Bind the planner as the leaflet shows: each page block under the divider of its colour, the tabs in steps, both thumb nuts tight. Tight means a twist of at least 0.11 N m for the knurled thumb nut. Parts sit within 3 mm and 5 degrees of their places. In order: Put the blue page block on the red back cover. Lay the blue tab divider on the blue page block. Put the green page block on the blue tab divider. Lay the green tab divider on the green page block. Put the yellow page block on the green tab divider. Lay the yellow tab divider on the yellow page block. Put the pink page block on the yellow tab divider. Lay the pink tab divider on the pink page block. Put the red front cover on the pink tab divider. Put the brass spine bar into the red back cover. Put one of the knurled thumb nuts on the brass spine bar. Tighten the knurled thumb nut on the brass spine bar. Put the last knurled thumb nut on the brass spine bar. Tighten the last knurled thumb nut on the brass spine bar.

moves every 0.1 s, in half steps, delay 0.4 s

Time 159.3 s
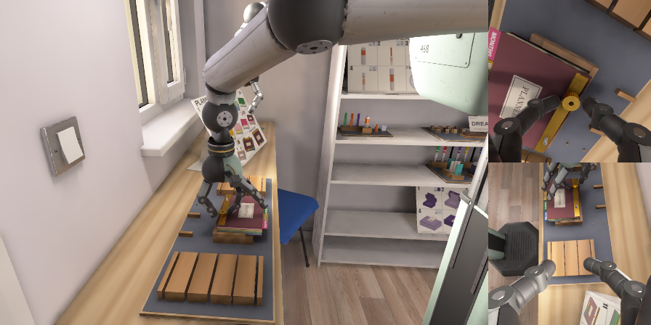C522 R500548474496582443400500508031t500475645i523600632m500524647r477602629e575476538 L487595404500600501413500451023t500523645i523400632m500482646r477399630e522493346

L503498497500596500500t500482492i500506505m500527486r500506505
L503498497500606500500t500481491m500529484r500506505
L501498496500608500500t500481492i500506505m500528486r500506505
L501496496500610500500i500506505r500506505
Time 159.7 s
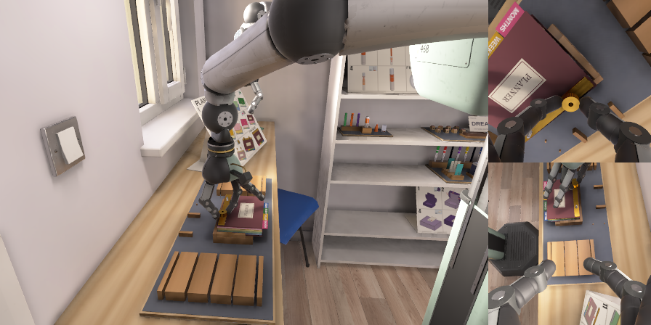C522 R500548474496582443400500508031t500475645i523600632m500524647r477602629e575476538 L487595404500600500413500450017t500520645i523398629m500485646r477397629e521491346

L501496496502610501500t500484494m500524489e501464520
L501498496502592501500t500493498i500501500m500511496r500501500
L501498496499568502500t500501500i500496497m500500499r500497497
L501498496499520502500i500497498m500500499
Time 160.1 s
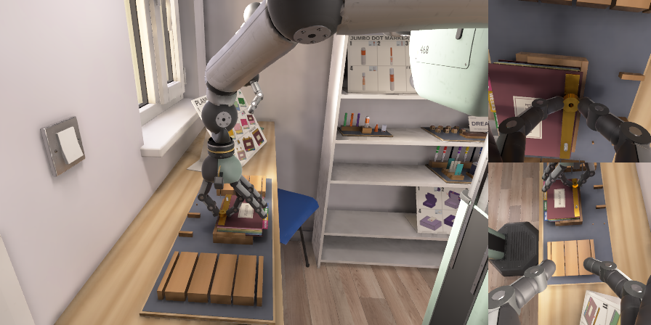C522 R500548474496582443400500508031t500475645i523600632m500524647r477602629e575477538 L487595404500600500404500527013t500518644i523404635m500487645r477403634e521485349

L503498497500472500500t500501499i500498498m500500499r500496497
L503498499502432501500t500501500i500497497m500500499
L503498499500404500500t500502500i500498498m500499500r500496497
L503498499500392500500t500502500m500499500r500496497
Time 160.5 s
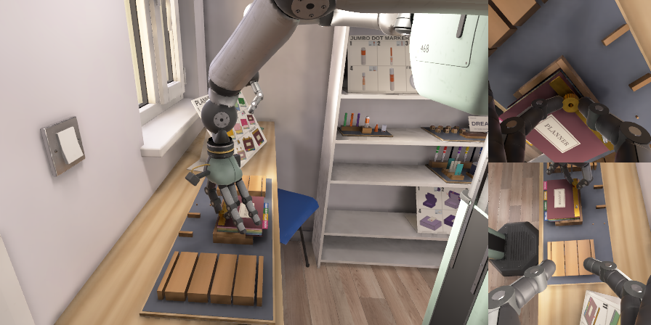C522 R500548474496582443400500508031t500475645i523600632m500524647r477602629e575476538 L487594404500600500436500576016t500519644i523407637m500485646r477408638e521480351

L502498501500390500500r500496497
L503498499500388500500t500500499
L503500499500392500500t500500501i500494495m500499501r500493494
L503500499500408500500t500497501m500502501
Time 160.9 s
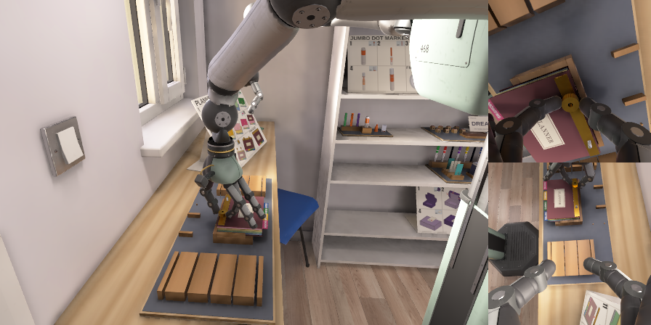C522 R500548474496582443400500508031t500475645i523600632m500524647r477602629e575476538 L487594404500600500405500531019t500521644i523404634m500484645r477406636e521486348

L501498498500434500500e500512504
L501498498500482500500t500496500m500503500
L503498497500528500500t500498499m500504499
L503498497502568501500t500490496i500503503m500516493r500502502
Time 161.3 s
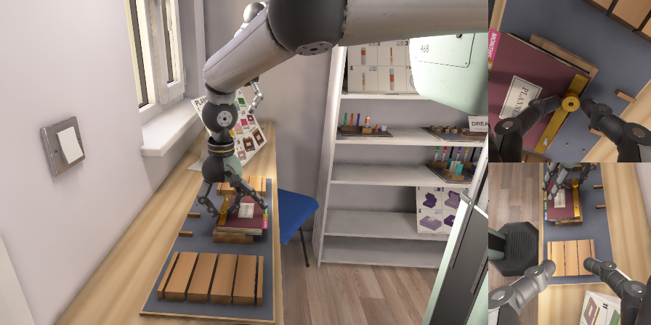C522 R500548474496582443400500508031t500475645i523600632m500524647r477602629e575476538 L487595405500600500413500451021t500521644i523401632m500483646r477400632e522493346

L503498497502596501500t500483493i500506505m500526487r500506505
L503498497500606500500t500482492m500526486r500508507
L501498496500610500500i500506505m500525488r500507506
L501496496500612500500t500483493i500506505m500524488r500506505e500468522
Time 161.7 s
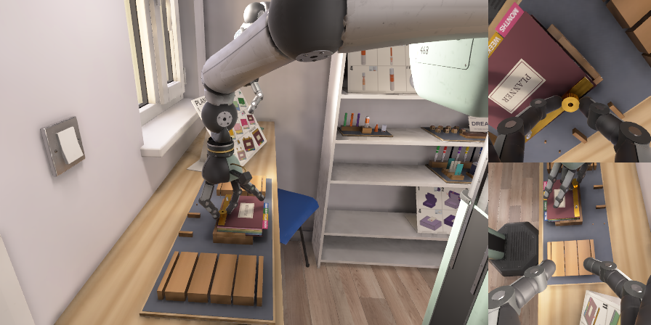C522 R500548474496582443400500508031t500475645i523600632m500524647r477602629e575477538 L487595404500600500413500450017t500519645i523398630m500485647r477397629e521491346

L501496496499608502500t500486494m500521490r500505504
L501498496501592503500t500494498i500501500m500509497r500501500
L501498496502568501500t500501500i500496497m500501500r500497497
L503496497500538500500i500498498m500500499
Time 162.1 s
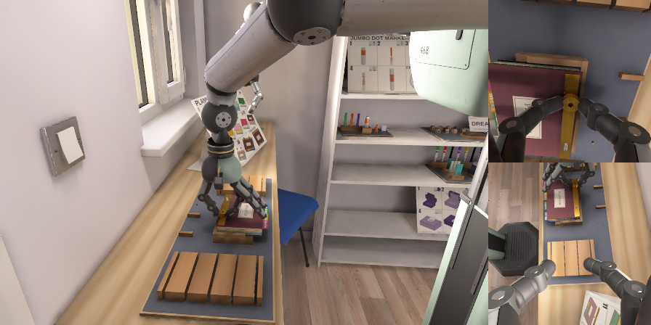C522 R500548474496582443400500508031t500475645i523600632m500524647r477602629e575477538 L487595404500600500404500527013t500517644i523404635m500487646r477405635e521485349

L503498497t500501500i500496496m500500499
L503498497500502500500t500501500i500497497m500500499r500495496
Lt500502500i500497498m500498500
L501498496500498500500t500503500
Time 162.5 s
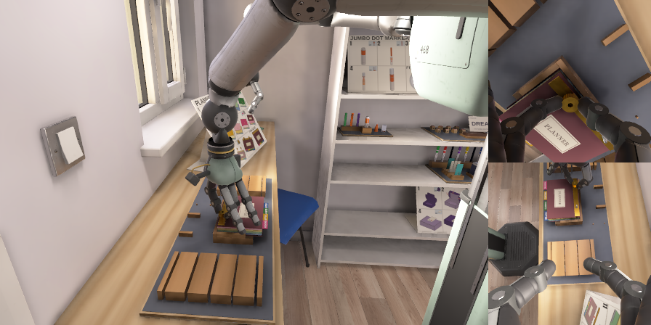C522 R500548474496582443400500508031t500475645i523600632m500524647r477602629e575476538 L487595404500600501437499578016t500519644i523407637m500485646r477409639e521481351

L501500496500480500500m500498500r500495496
L503500499500458500500t500501500i500499499m500497500
L503498499500430500500i500497497r500492494
L503498499500406500500i500496497m500497501r500493495e498526493
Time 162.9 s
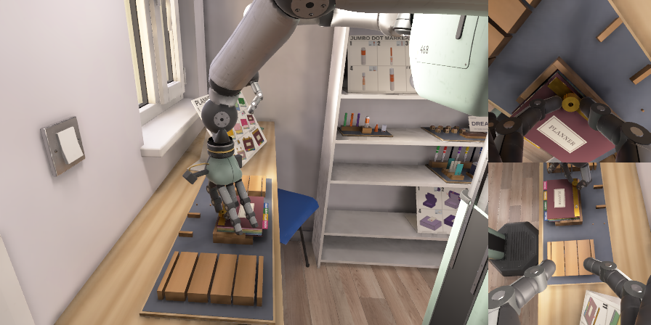C522 R500548474496582443400500508031t500475645i523600632m500524647r477602629e575477538 L487594404500600500439500579019t500521645i523403634m500484646r477408638e521481351

Re494500498 L503498499500392500500r500495496
L503496499500390500500r500496496
L501498498500390500500i500497497r500495496
L503502499500394500500m500501500
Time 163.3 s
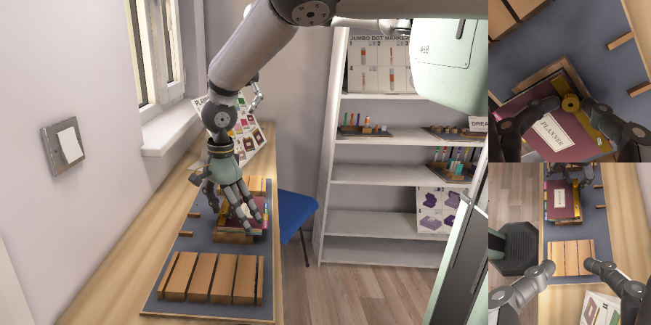C522 R500548474496582443400500508031t500475645i523600632m500524647r477602629e575477538 L487595404500600500413500549024t500522645i523403634m500481646r477405636e521485349

L500498500500408500500t500496500i500498498m500505500
L503498499500436500500
L503498497500478500500t500496500m500505500
L503498497500528500500t500499500
